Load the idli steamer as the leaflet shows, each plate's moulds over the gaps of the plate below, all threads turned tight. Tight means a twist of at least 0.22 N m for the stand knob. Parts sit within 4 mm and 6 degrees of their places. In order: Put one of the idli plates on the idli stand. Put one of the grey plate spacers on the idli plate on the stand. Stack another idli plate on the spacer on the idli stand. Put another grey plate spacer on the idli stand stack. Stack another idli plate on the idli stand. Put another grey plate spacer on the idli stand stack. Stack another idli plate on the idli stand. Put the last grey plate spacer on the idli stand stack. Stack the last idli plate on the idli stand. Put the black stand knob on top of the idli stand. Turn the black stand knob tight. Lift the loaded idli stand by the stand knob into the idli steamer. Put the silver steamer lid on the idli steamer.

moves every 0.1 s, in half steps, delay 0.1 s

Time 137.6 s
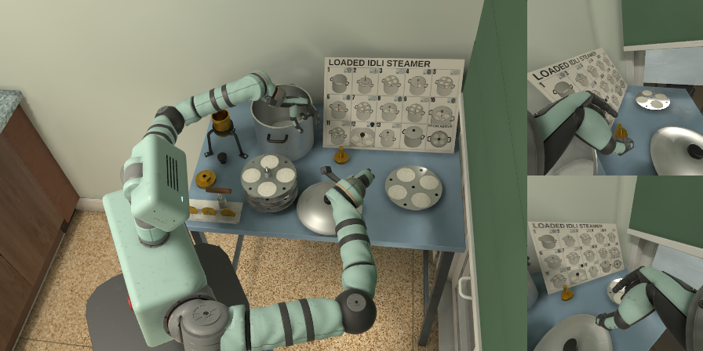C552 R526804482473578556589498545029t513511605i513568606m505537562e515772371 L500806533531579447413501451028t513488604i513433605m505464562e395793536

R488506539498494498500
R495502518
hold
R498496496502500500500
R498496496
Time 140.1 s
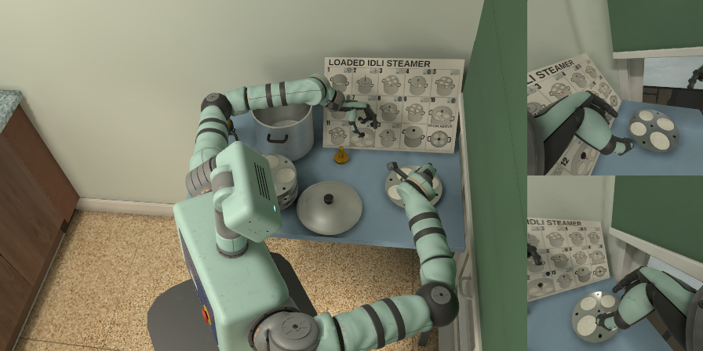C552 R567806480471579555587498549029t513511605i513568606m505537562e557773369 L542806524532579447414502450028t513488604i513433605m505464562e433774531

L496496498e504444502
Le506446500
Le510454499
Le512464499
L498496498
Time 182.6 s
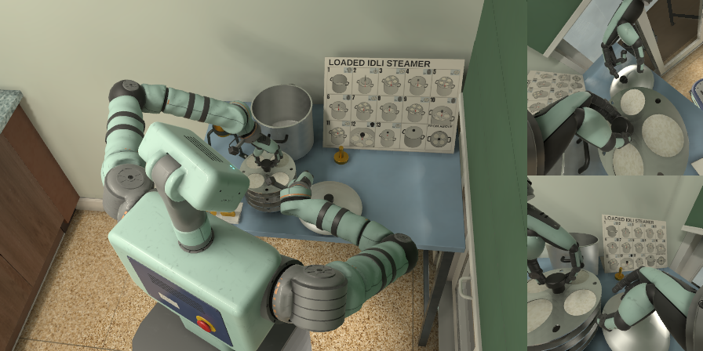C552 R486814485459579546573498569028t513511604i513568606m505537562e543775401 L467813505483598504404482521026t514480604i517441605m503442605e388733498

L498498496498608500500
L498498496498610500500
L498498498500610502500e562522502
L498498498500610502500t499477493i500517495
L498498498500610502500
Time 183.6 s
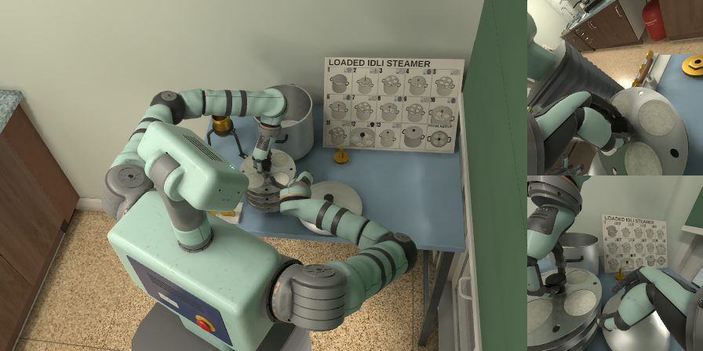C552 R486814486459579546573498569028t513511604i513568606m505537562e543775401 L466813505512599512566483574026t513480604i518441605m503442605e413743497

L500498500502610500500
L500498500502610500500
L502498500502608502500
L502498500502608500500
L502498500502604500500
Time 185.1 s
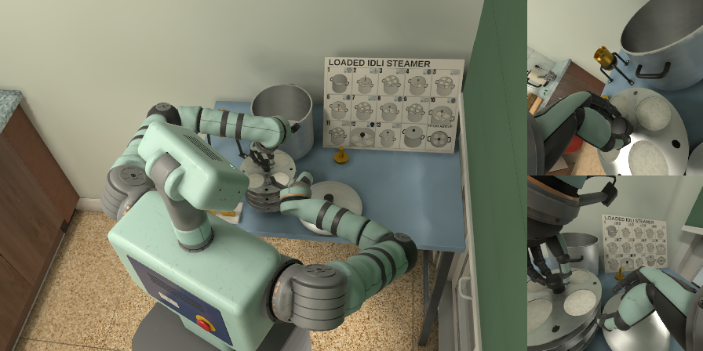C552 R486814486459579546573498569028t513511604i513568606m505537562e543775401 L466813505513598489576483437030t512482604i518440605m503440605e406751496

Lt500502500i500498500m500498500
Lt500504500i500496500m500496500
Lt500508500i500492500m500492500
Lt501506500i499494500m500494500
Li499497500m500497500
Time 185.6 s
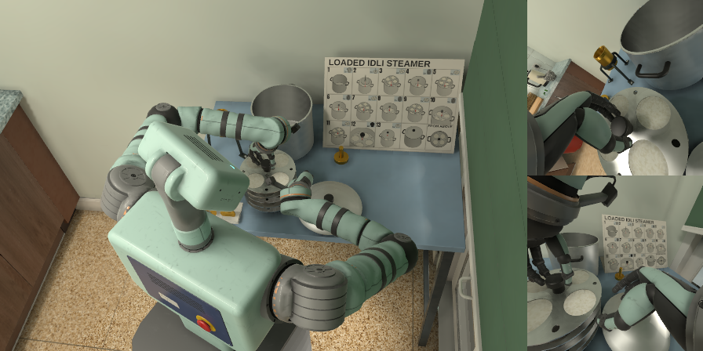C552 R486814486459579546573498569028t513511604i513568606m505537562e543775401 L466813505514598489576482437043t512488605i518433606m503433605e406751496

Lt501501500
L500496498500472500500
L500496496500432500500
L500498494500406500500
L500496496500396500500
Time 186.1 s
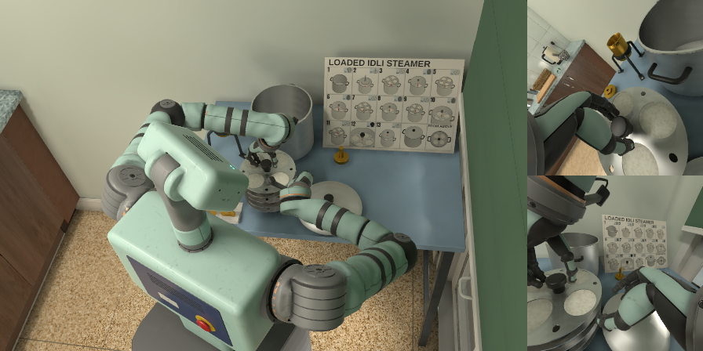C552 R486814486459579546573498569028t513511604i513568606m505537562e543775401 L466813505517598496595482476045t513490604i518432605m503432605e411747497

L500496496500392500500
L500496494500392500500
L500496494500392500500
L500496496500392500500
L500496496500392500500
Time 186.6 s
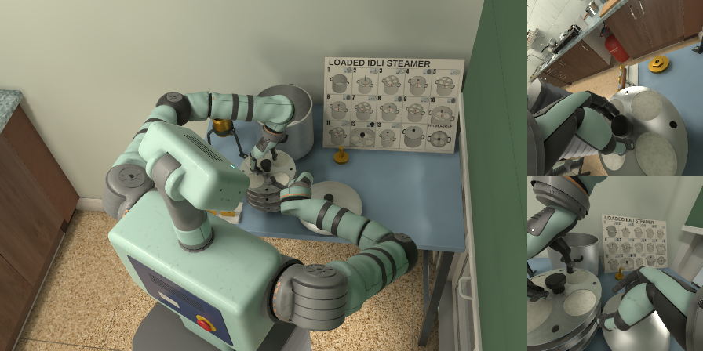C552 R486814486459579546573498569028t513511604i513568606m505537562e543775401 L467813505512598513569483570045t513490605i518432605m503432605e414743497

L502498496500392500500
L502498498500392500500e462494506
L500496498500392498500
L500496498500392498500
L502498498500392500500
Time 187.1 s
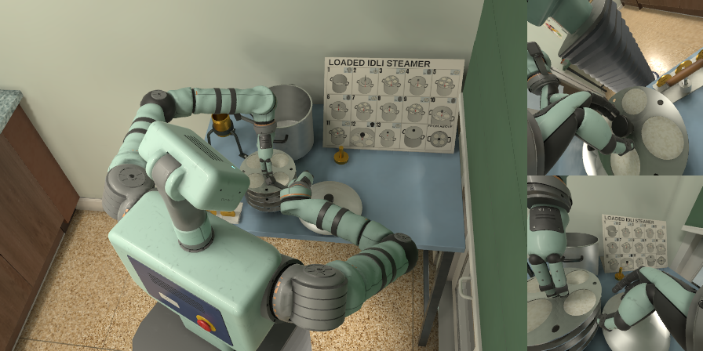C552 R486814486459579546573498569028t513511604i513568606m505537562e543775401 L467813505495598517474483595045t513490605i518432605m503432605e401741499

L502498498500394500500e444482499
L500498498502394498500
L500496500502392498500
L502496500502392498500
L502496498500396500500e492452500
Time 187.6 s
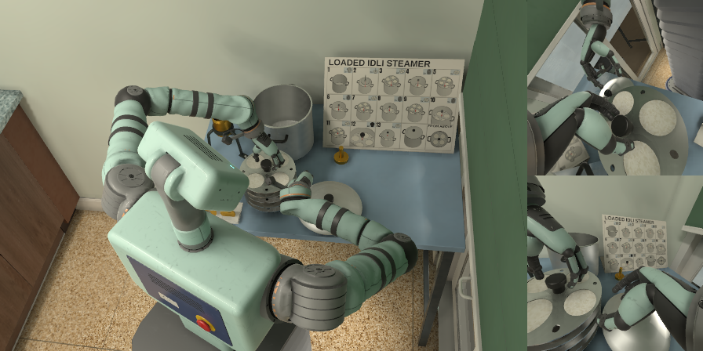C552 R486814486459579546573498569028t513511604i513568606m505537562e543775401 L467813506483598505405482525045t513490605i518432605m503432605e389734498

L500496498500398498500
L500496498500398498500
L500496498500394500500
L500496500500390500500
L500496500502390498500
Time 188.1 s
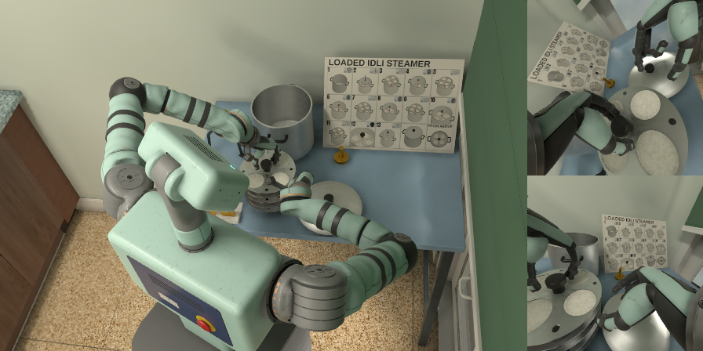C552 R486814486459579546573498569028t513511604i513568606m505537562e543775401 L466813505487598487427481434045t513490605i518432605m503432605e390730499

L500498500502390500500
L500498500502390500500e560502504
L498496498502394502500
L498496496500400502500
L498496496500426502500t500494500i500505500m500505500
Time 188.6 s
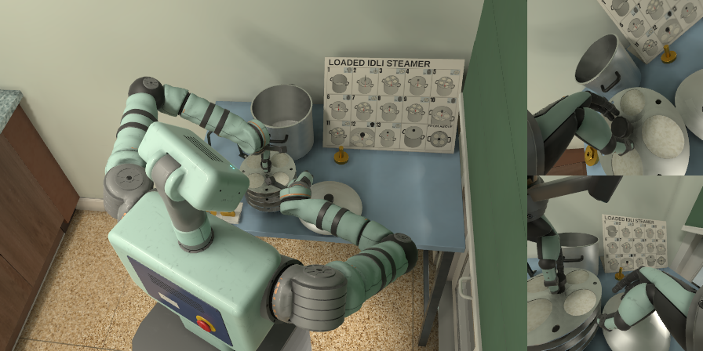C552 R486814486459579546573498569028t513511604i513568606m505537562e543775401 L467813505504598482517482403045t513490605i518432605m503432605e403730499

L500496496500466502500t500488500i500511500m500511500
Lt500488500i500512500m500512500
L498498498t500489500i500513500m500512500
Lt500497499i500504499m500501499
Lt501487496i500508497m501503498
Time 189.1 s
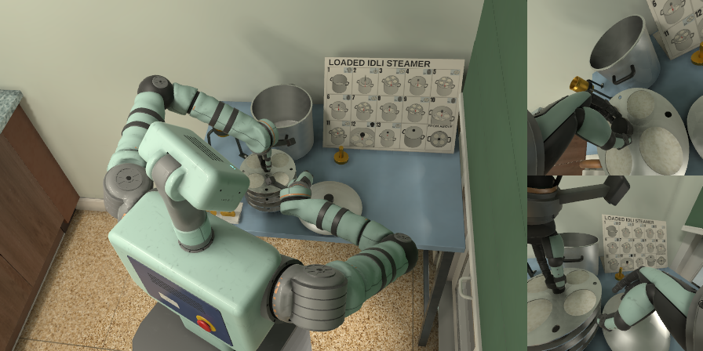C552 R486814486459579546573498569028t513511604i513568606m505537562e543775401 L467813506506598483531482407028t513483605i518442607m503442606e406730499

Lt502477492i499513495m501505497
Lt502475492i499515495m500507497
L500496496500522500500t502475492i499517495m500509497
L500498498500560500500
L500498498500588500500
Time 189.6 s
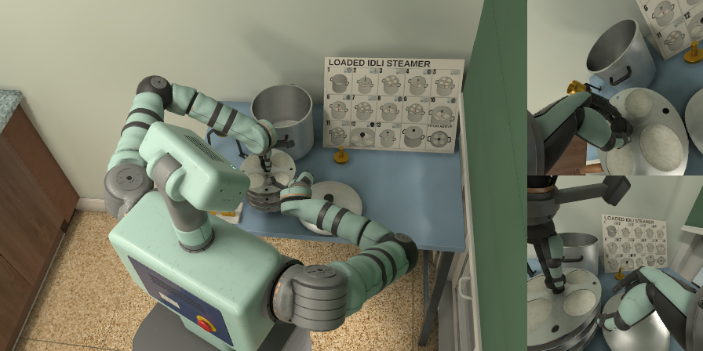C552 R486814486459579546573498569028t513511604i513568606m505537562e543775401 L467813505502598483511482402026t513480604i518442605m503442605e403731499

L502498498500602500500
L502498496500608500500e446496497
L500498496500610500500
L500498496498610500500
L500498496498606500500
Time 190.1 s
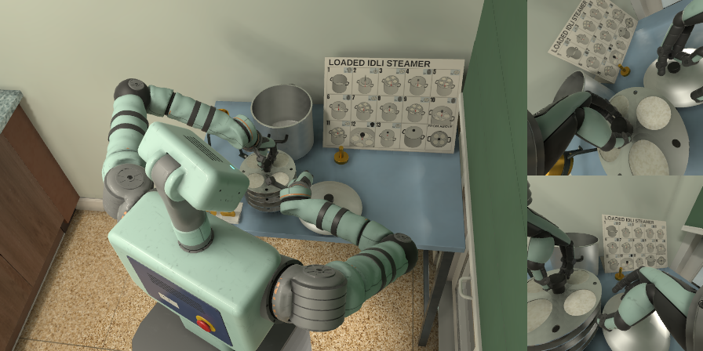C552 R486814486459579546573498569028t513511604i513568606m505537562e543775401 L467813505485598489423482439026t514480604i518442605m503442605e390730499

L500498496498604498500
L500498496500600498500
L500498498500598500500
L500498498500602500500
L498498498500608500500
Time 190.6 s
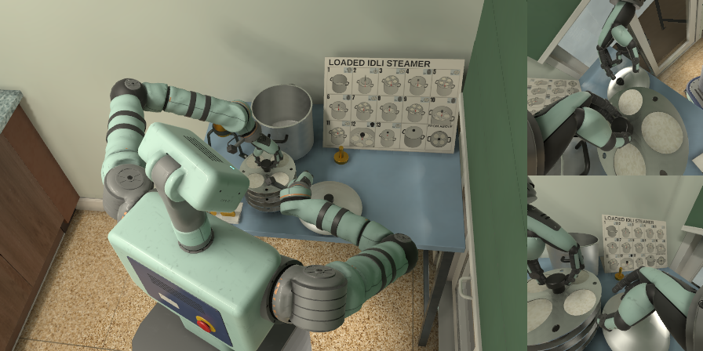C552 R486814485459579546573498569028t513511604i513568606m505537562e543775401 L467813505483598505406482529026t515481604i518442605m503442605e390732499

L498498498498610500500
L498498498498610500500t499476492
L498498498500610500500e560522500
L498498498502610502500
L500498498502610502500
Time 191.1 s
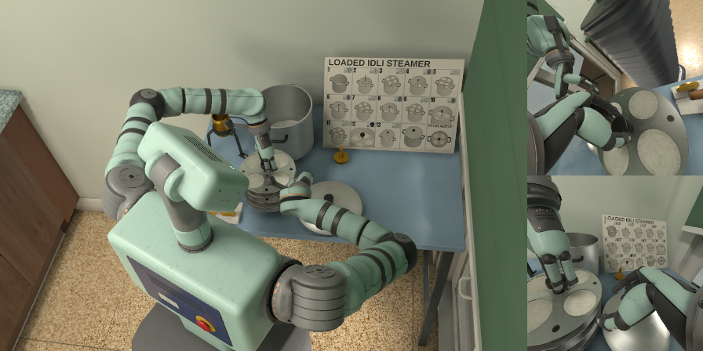C552 R486814486459579546573498569028t513511604i513568606m505537562e543775401 L466813505496598517477483596026t514480604i518442606m503442605e402740499

L500498498500610502500
L500498500500610502500e556502493
L500498500500610500500
L500498500502610500500
L500498500502610500500
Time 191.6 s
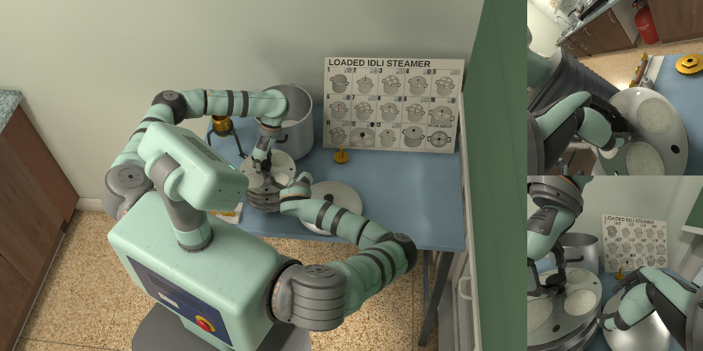C552 R486814486459579546573498569028t513511604i513568606m505537562e543775401 L466813505513598512571483568026t514480604i518442606m503442605e413742497

L500498500502610502500
L502498500502610502500t498476492
L502498500500610500500
L502498500500610500500
L502498498500602500500
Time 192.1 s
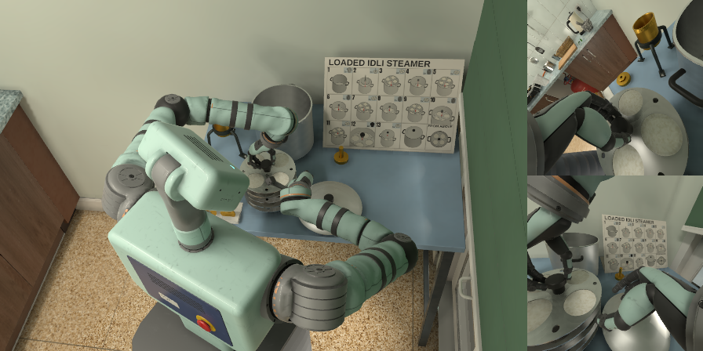C552 R486814486459579546573498569028t513511604i513568606m505537562e543775401 L466813506516598495595483473026t513480604i518442606m503442605e411746497

L502498498500586500500
L502496496502550500500
L500496496502518498500
hold
hold
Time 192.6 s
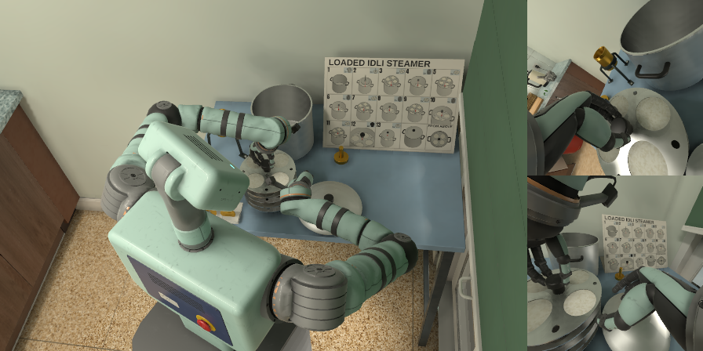C552 R486814486459579546573498569028t513511604i513568606m505537562e543775401 L466813506513598489576483437026t512480604i518442606m503441605e406750497

Lt500483495i499512496m501506498
Lt500495499i500504499m500502499
Lt500501500i500499500m500499500
Lt500501500i500499500m500499500
Lt500501500i500498500m500498500
